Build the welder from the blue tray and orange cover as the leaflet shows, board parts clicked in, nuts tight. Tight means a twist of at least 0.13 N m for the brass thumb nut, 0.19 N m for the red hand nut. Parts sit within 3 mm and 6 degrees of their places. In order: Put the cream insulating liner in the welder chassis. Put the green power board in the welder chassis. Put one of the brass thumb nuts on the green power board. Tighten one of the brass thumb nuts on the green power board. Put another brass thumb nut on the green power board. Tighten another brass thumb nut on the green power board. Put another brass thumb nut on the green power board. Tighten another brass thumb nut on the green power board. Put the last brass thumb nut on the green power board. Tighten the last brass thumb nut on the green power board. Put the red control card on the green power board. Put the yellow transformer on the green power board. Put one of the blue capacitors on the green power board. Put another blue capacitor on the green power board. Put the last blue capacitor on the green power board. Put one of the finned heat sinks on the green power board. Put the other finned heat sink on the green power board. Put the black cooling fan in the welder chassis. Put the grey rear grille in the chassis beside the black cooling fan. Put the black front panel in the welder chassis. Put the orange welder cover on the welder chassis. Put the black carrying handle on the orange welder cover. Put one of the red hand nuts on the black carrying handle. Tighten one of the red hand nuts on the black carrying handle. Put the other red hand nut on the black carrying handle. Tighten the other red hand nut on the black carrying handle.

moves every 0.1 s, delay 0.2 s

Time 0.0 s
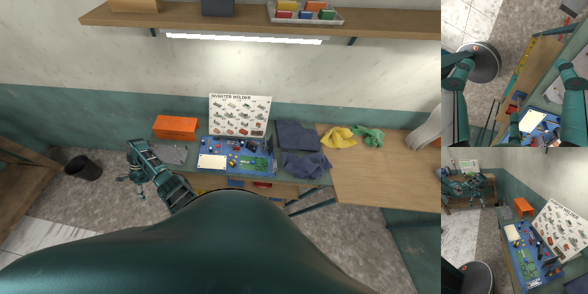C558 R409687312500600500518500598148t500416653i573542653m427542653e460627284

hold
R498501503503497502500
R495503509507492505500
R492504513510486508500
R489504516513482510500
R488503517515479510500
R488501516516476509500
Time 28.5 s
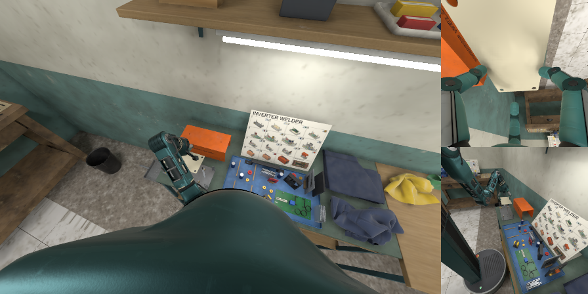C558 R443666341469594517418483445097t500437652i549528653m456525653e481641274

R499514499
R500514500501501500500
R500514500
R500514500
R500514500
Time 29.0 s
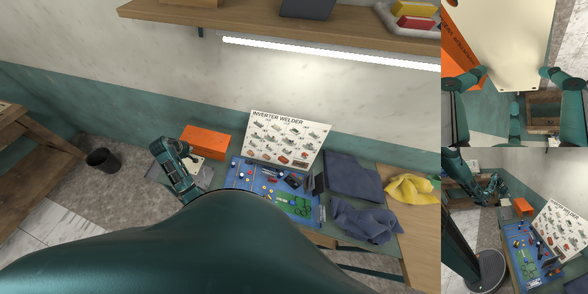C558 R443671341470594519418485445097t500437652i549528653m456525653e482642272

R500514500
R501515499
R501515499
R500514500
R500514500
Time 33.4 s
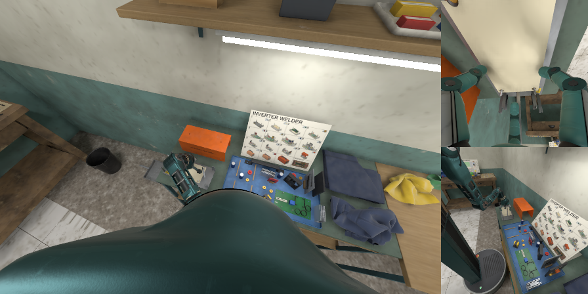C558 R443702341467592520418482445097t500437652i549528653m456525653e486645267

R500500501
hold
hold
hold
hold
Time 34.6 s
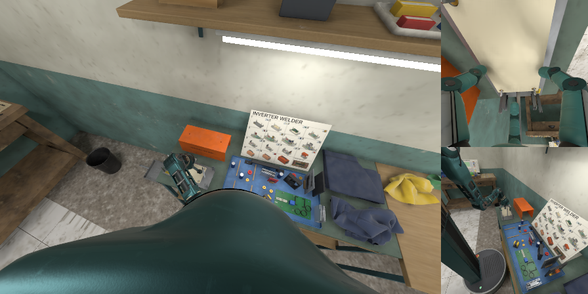C558 R443702341467592519418482445097t500437652i549528653m456525653e486645266

hold
R499500500
hold
R500500499
hold
R500500500
hold
R500501500
R500502500
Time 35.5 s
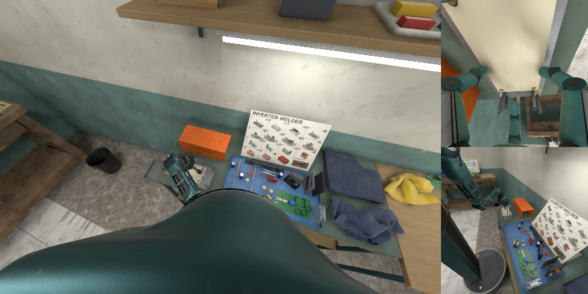C558 R443702341467592519419482445097t500437652i549528653m456525653e486645266

R500503500
R500503500
R500504500
R500504500
hold
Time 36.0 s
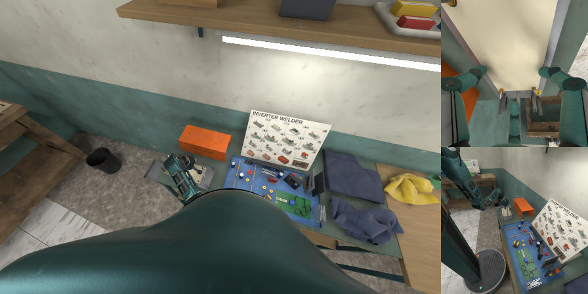C558 R443703341467592519419482445097t500437652i549528653m456525653e486645266

R500500500
hold
hold
hold
hold
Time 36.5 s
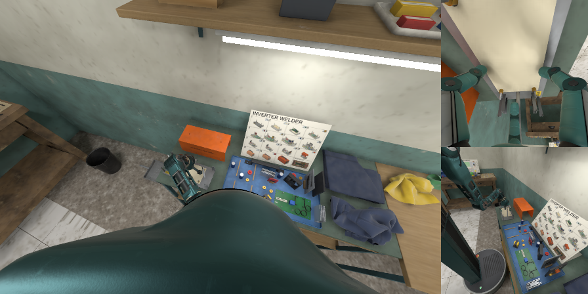C558 R443704341467592519419482445097t500437652i549528653m456525653e486645266

hold
Ri496498500m499500500
Rt500503500i499500500m496502500
Rt500502500i503502500m492505500
Rt500501500i504502500m492505500
R500500500t500501500i505503500
Rt500501500
Ri505503499m497502499
Rm497502499
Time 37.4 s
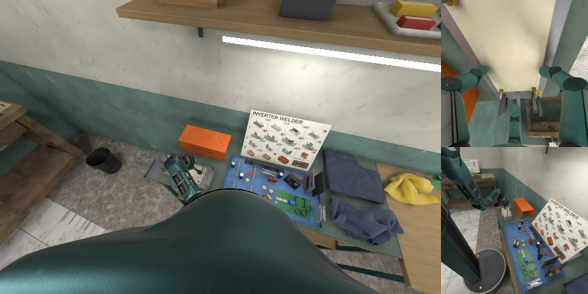C558 R443704341467592519418482445102t500438652i551529653m449529653e486645266

R500500501500501500500t500498500i506503499m494503499
R500499502500503500500
R500499502500504500500i504502500m494503500
Ri499500500m498501500
Rm501499500
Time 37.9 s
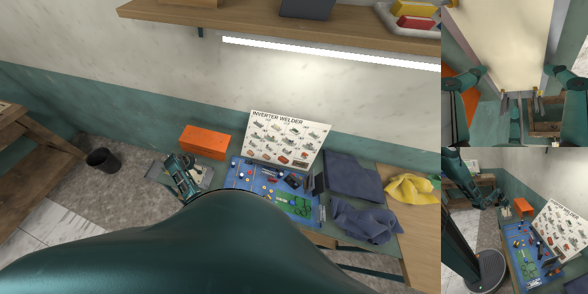C558 R443703341467592520417482447111t500438652i557533652m445532652e486645267

Ri497498500
hold
R500491500
R500476500
R500463500
R500454500
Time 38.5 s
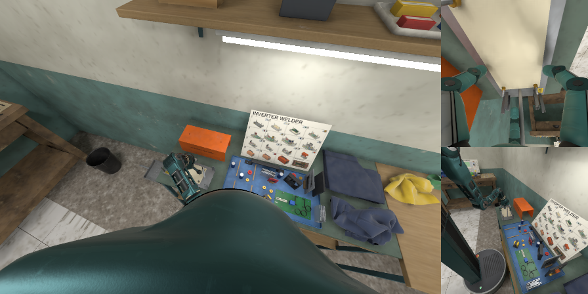C558 R443700341467592521416482449110t500437652i555532652m444532652e486645267

R501450500
R502449499
R513463496499501499500t500504500i494497500m506497500
R532486490497502498500t500510500i489494500m511494500
R546503485496502497500t500510500i489493500m511494500
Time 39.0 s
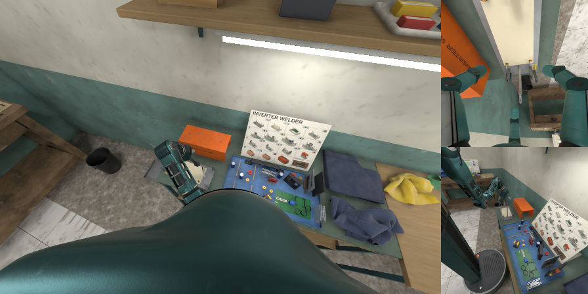C558 R444675341467592521416482449110t500437652i555532652m445532652e484643270

R550507484496502497500t500508500i489494500m511494500
R550508484496503497500t500505500i489494500m511494500
R548508484496503496500t500504500i490494500m511494500
R548508485497503496500t500507500i490494500m510494500
R548508485497503496500t500511500i490494500m510494500
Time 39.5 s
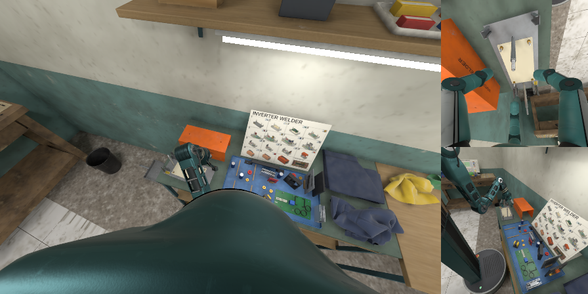C558 R469676333473595516413483454077t500449652i539522652m461523652e493647263

R548508484496502496500t500512500i490494500m510494500
R549508484496502496500t500512500i491495500m509495500
R549508484497503496500t500512500i496498500m504498500
R548508485497503496500t500508500i499500500
R548508485497503496500t500503499i495497499m505497499
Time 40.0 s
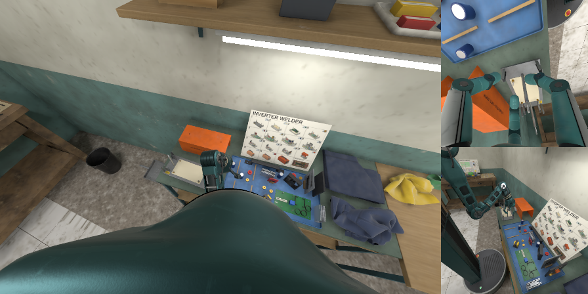C558 R497680325480597511410486459045t500465652i525514652m475515652e501649253

R548508484497503496500t500502500i499499500m501499500
R548508484497503496500t500502500
R549508484496503496500t500506499i496498499m504498499
R549507485496503496500t500499500i501500500m499500500
R549507486497503495500t500502499i496498499m504498499
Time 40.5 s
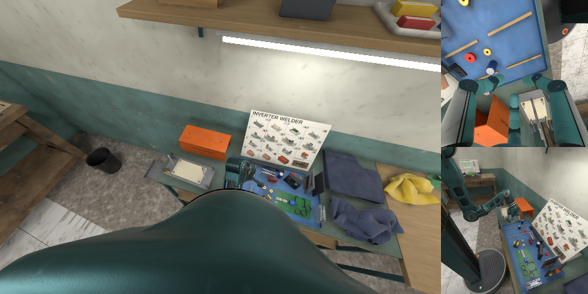C558 R524685316486599506407489465037t500472652i522513652m477513652e503649246

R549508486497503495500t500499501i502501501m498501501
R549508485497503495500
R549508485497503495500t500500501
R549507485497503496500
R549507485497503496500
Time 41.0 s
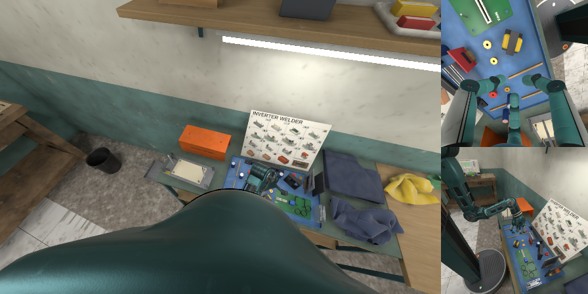C558 R551689307493600500405493471035t500473653i522513652m478513652e505649248

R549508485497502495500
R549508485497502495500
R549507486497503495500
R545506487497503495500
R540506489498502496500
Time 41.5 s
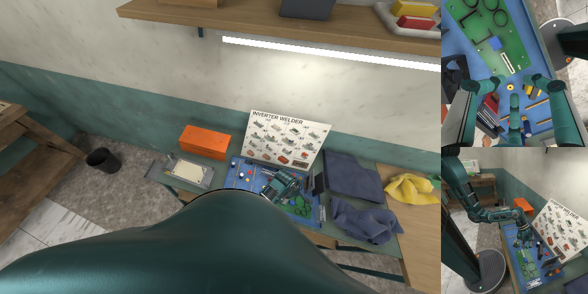C558 R578693299499600495403498476036t500474653i522513652m477513652e512648253

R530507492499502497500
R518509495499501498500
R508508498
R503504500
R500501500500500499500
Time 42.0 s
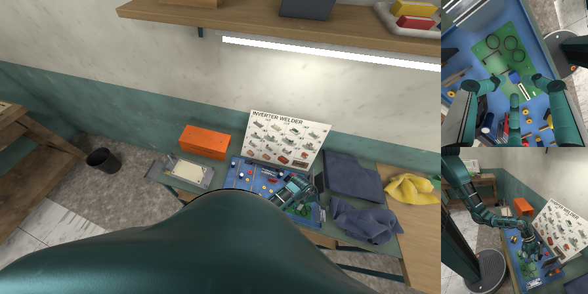C558 R595698294503600492402501479036t500474653i522513652m477513652e521646257

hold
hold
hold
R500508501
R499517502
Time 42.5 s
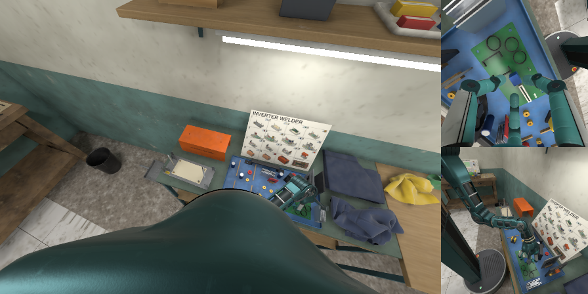C558 R595699294504600492402502479036t500474653i522513652m477513652e521646257

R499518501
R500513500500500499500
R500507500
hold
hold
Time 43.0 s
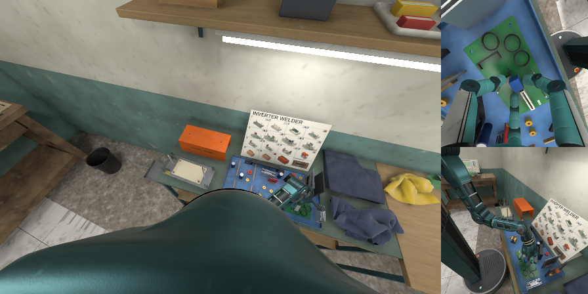C558 R595705294505600491402503479036t500474653i522513652m477513652e521646257

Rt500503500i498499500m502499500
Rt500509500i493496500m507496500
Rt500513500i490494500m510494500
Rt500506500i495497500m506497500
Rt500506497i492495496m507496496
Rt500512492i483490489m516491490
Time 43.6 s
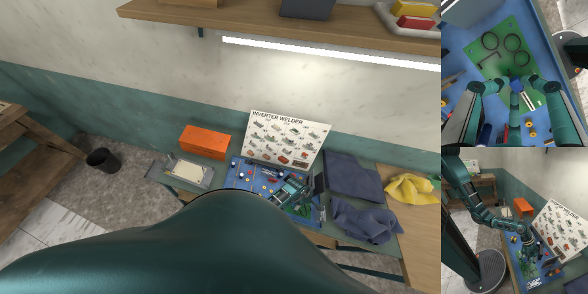C558 R595706294505600491402503479024t500480653i518511653m482510653e521646257

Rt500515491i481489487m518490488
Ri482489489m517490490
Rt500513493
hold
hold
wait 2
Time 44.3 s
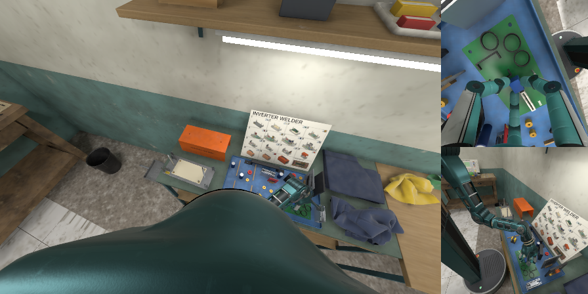C558 R595706294505600491402503479021t500482652i517510652m484509652e521646257

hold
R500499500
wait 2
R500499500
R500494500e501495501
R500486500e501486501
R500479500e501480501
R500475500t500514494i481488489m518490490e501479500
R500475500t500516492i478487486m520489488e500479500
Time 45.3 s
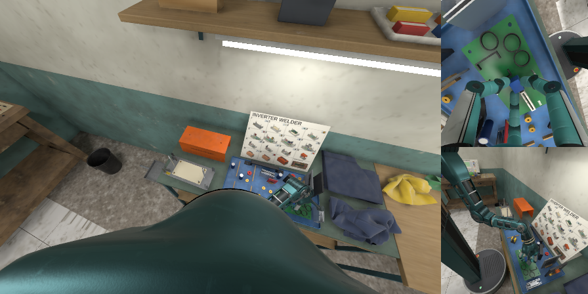C558 R595705294505600491402503479021t500482651i517510652m484509652e521648257

R500479500t500518491i476485484m522488486e500479500
R500486500t500519490i475485483m524487485e501481500
Ri475485483
Ri475485483m523487485
hold
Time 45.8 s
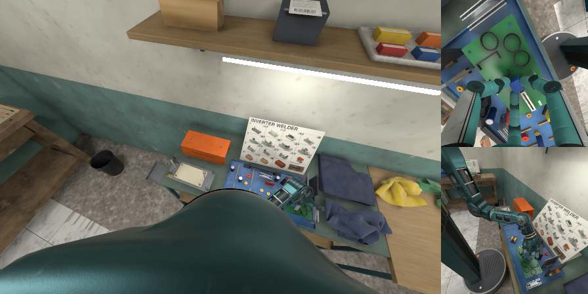C558 R595706294505600492402503479021t500482652i517510652m484509651e521647257

hold
hold
R486494506
R471490513500501500500
R462487518
R457485521
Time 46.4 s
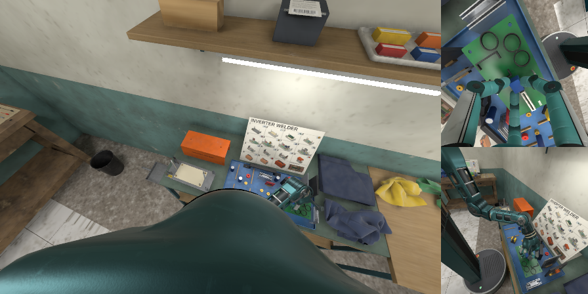C558 R593705295505600492402503479021t500482652i517510652m484509651e519647257

R455485523500501501500
R456486523
R457485523
R456485522
R455485522500501501500
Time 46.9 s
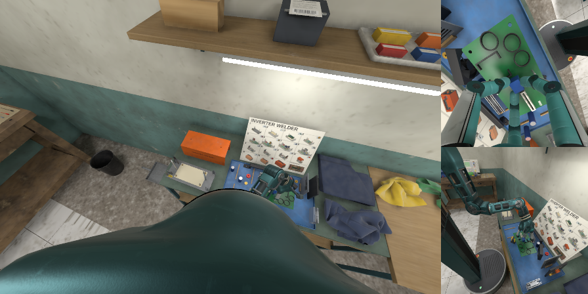C558 R570697306505600492402504481021t500482651i517510652m484509651e511648255

R455485523
R456485524
R456485523500501501500i475484483m523488485
R456486523i475484483m523488485
R456486523499501501500i475484483m523488485
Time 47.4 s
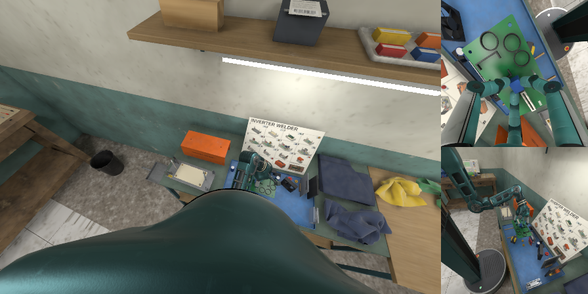C558 R548690317505600492402504482021t500482651i517510652m484509651e507648258

R455488523i475484483m523488485
R454490524i475484483m523488485
R454493524i475484483m523488486
R454495524i475484483m523488486
R454497524i475484482m523488485
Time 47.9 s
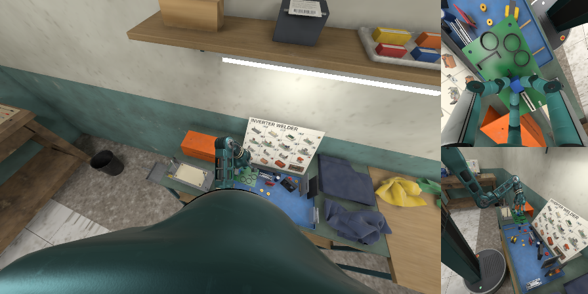C558 R521682330505599491401503483021t500482652i517510652m484509651e502646270

R455498523i475484482m523488485
R454498522i475484483m523488486
R453499521i475484483m523488485
R452499518i475484483m523488485
R451500515i475484483m523488486
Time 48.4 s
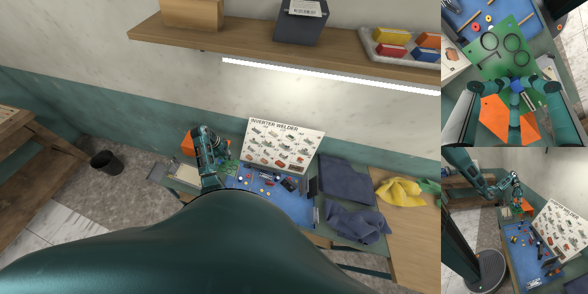C558 R498681342505599491401503483021t500482652i517510652m484509651e492639283

R450500512i475484483m523488486
R452501509i475484483m523488486
R456501507i475484483m523488486
R463501505i475484483m523488486
R472500503i475484483m523488486
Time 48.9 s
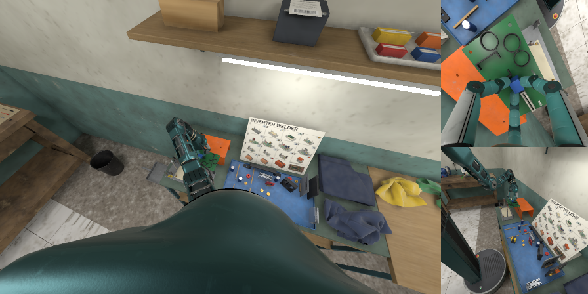C558 R468682350505599491402503483021t500482652i517510652m484509651e477629294

R481500502i475484483m523488486
R490499501i475483483m523488486
Ri475483483m523488486
Ri475483483m523488486
Ri475483483m523488486
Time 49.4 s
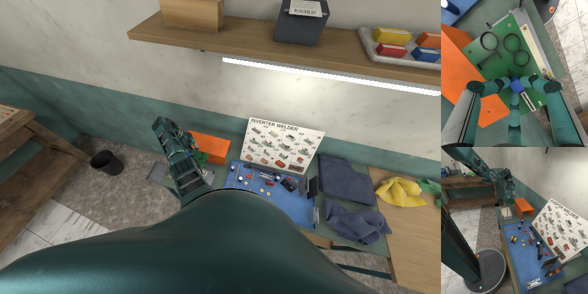C558 R454682352505599491401503483021t500482652i517510652m484509651e469621298

Ri475483483m523488486
Ri475483483m523488486
Ri475483483m523488486
Ri475483483m523488486
R500500500i475483483m523488486
R499505497501500500500i475483483m523488486
R497510494i475483483m523488486
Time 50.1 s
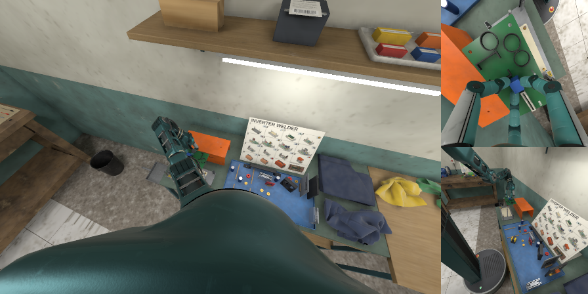C558 R454682352505599491401503483021t500482652i517510652m484509651e469621298

R497512491i475483483m523488486
R496511490i475483483m523488486
R496511490i475483483m523488486
R496511490i475483483m523488486
R497512490i475483483m523488486
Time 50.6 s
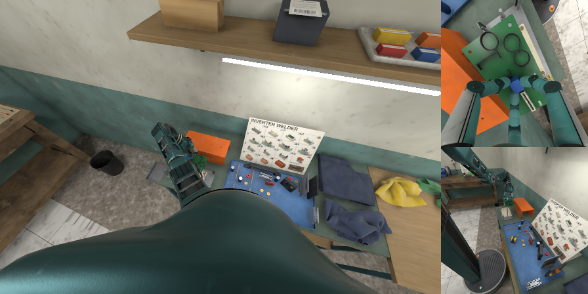C558 R452688348505600492402503483021t500482652i517510652m484509651e469624295

R496511490i475483483m523489486
R496511490t501518491i475483483m523489486
R496512490t501518491i475483483m523489486
R497511491t501518490i475483482m523489486
R497509492t501518490i475483482m523489486
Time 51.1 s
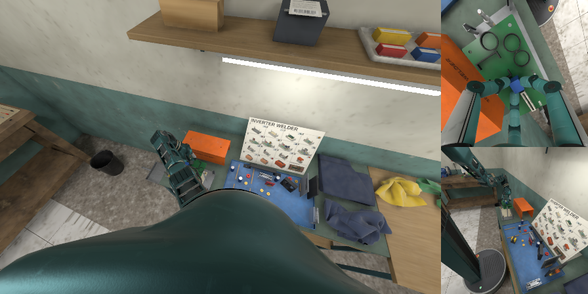C558 R450695343505600492401503483021t500482652i517510652m484509651e468626292

R498505495t501518490i475483482m523489486
Rt501518490i475483482m523489486
Rt501518491i475483482m523489486
Rt501518491i475483482m523489486
R500500500t501518491i475483482m523489486
R500505500t501518490i475483482m523489486e500505500
R500512500t501518490i475482482m523489486e500514500
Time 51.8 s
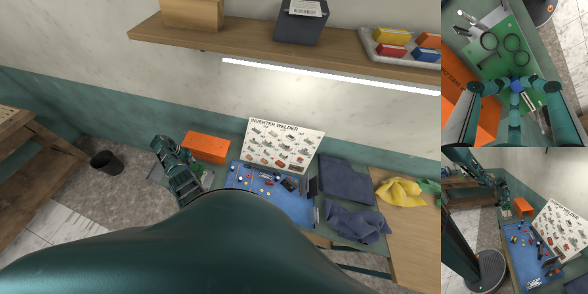C558 R449698340505600492401503483021t500482651i517510652m484509651e468628290

R500519499t501518490i475482482m523489486e500520499
R500522500t501518491i475483482m523489486e500521500
R500521500t501518491i475483482m523489486e500521500
R500516500t501518491i475482482m523489486e501520499
R501508500t501518490i475482482m523489486e500511499
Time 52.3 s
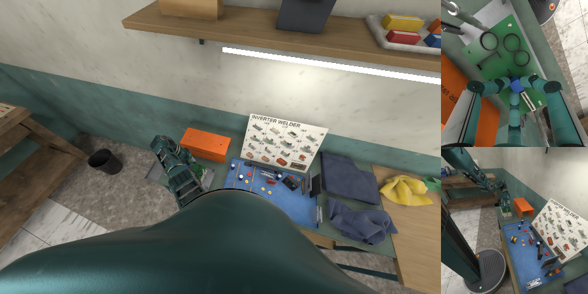C558 R449699340505600492402503483021t500482651i517510652m484509651e468626290

Rt501518490i475482482m523489486
R500499500t501518490i475482482m523489486
Rt501518490i475482482m523489486
Rt501518491i475482482m523489486
Rt501518491i475482482m523489486
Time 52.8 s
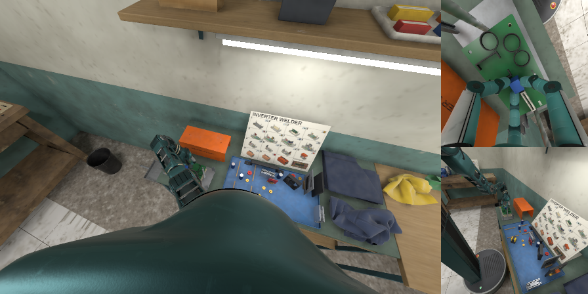C558 R449698340505600492401503483021t500482651i517510652m484509651e468628290

Rt501518490i475482482m523489486
Rt501518491i475482482m523489487
Rt501518491i475482482m523489487
Rt501518491i475482482m523489487
Rt501518490i475482481m523489486
Rt501518490i475482481m523489486
Rt501518490i475482481m523489486
Rt501518490i476482482m523489486
Rt501518490i476482482m523489486
Rt501518491i476482482m523489486
Rt501518491i476482482m523489486
Rt501518491i475482482m523489486
Rt501518491i475482482m523489487
Rt501518491i475482482m523489487
R500500500t501518491i475482482m523489487
R500501499t501518491i475482482m523489487
R501502499t501518491i475482482m523489487
R501503499501500500500t501518491i475482482m523489487
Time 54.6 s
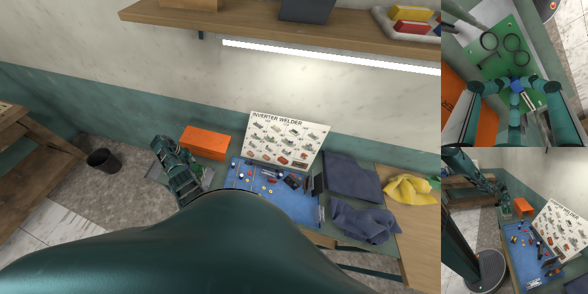C558 R449698340505600492401503483021t500482651i517510651m484509652e468628290

R501503499t501518491i475482482m523489487
R500503500t501518490i475482481m523489486
R500504500t501518491i475482482m523489487
R500504500t501518491i475482482m523489487
R500504500t501518491i475482482m523489487
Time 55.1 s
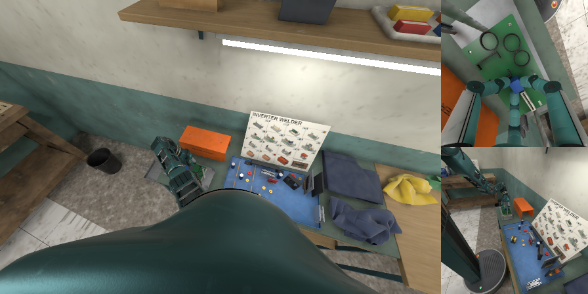C558 R450700339505600493401503483021t500482652i517510651m484509652e468628289

R500504500t501518491i475482482m523489487
R500505500t501518491i475482482m523489487
R500505500t501518491i475482482m523489487
R500504500t501518491i475482482m523489487
R500504500t501518491i475482482m523489487
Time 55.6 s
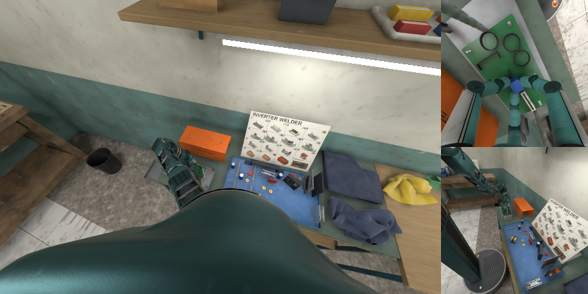C558 R450703339505600493401503483021t500482652i517510651m484509652e468627290

R500503501t501518491i475482482m523489487
R500503500t501518491i476482482m523490487
R500500500t501518491i476482482m523490487
Rt501518491i476482482m523490487
Rt501518491i475482482m523490487
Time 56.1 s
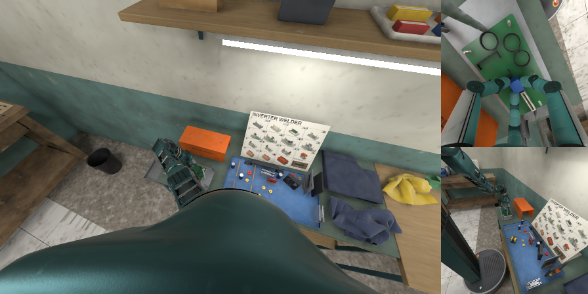C558 R449704340504600493401503483021t500482651i517510651m484509651e467626292

Rt501518491i476482482m523490487
Rt501518491i476482482m523490487
R500500500t501518491i476482482m523490487
Rt501510495i486489491m513494493
Rt500501500i498499500m501499500
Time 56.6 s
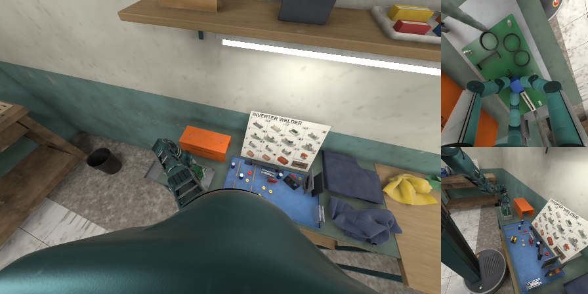C558 R450704340505600493401503483021t500482652i517510651m484509652e467627291

Rt500499500i501500500m499500500
Rt500499500i501501500m499501500
Rt500498499i501501499m499501499
Rt500498500i502501500m498501500
Rt500496500i503502500m497502500
Rt500497500
Rt500497500m497501500
hold
Rt500498501m499501501
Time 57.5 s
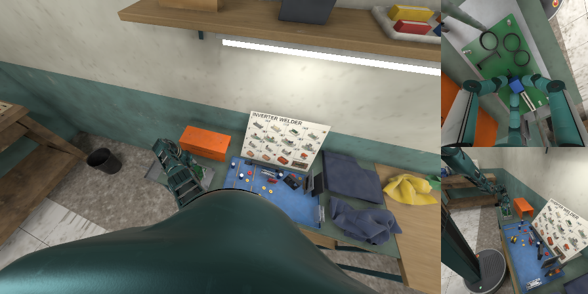C558 R450704340505600493401503483031t500476652i521512652m479512652e467627291

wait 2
Ri501500501
hold
R500498500503500502500
R501492500508500505500
R502486498512500506500
R501483497514500507500
R501482497515500508500t500503500i497498500m503498500
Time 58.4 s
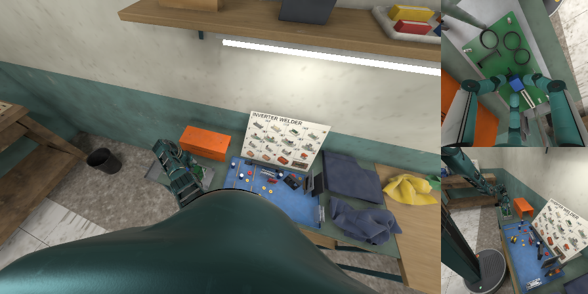C558 R450703340501600498401501483036t500474653i523513653m478513653e471631286

R501479498516500509500t500503499i496498498m504498498
R501475499515500508500t500510496i487493494m512493494
R501464499513500507500t500501500i499499500m501499500
R502453498512501506500t500507498i492495497m508495497
R508451497512501505500t500497502i504502503m496502503
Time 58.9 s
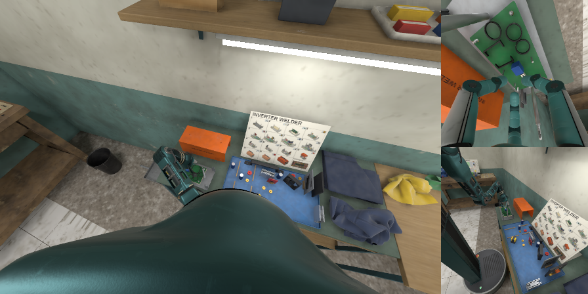C558 R450691340486596526402491482026t500478651i518510651m482510651e481643270

R517456496512501504500t500504499i495497499m504498499
R532472494509505503500t500497502i504503503m495503503
R544490491505508501500i503502501
R550502491501509498500
R550509491497509495500
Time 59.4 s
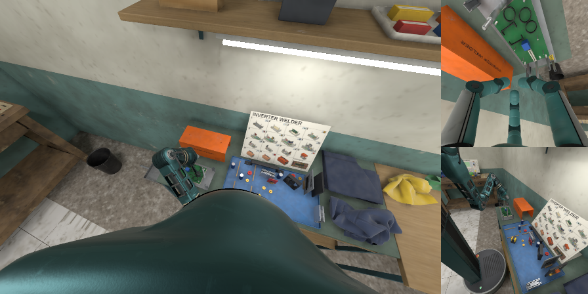C558 R458668338479586546403485483018t500481651i514508651m485508651e489646262

R549511491494509494500
R549511491494509494500
R549512491493509495500
R550512491492509495500
R550511492490508496500
